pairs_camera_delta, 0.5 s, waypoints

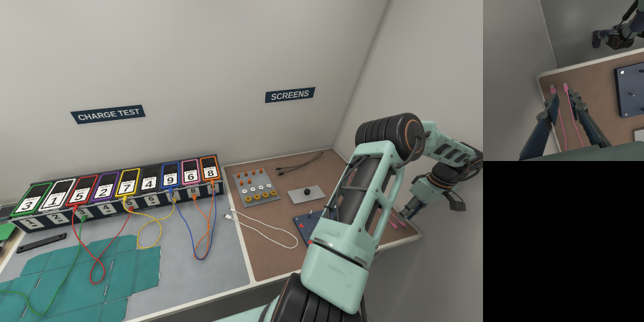R 614 203 717, 0 76 65, -96 18 -21, 24. Base. Camera 698, 0 -76 -65

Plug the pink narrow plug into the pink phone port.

position x=-9 y=+40 z=+42 rotation rx=+0.0 ry=+1.7 rz=+1.5
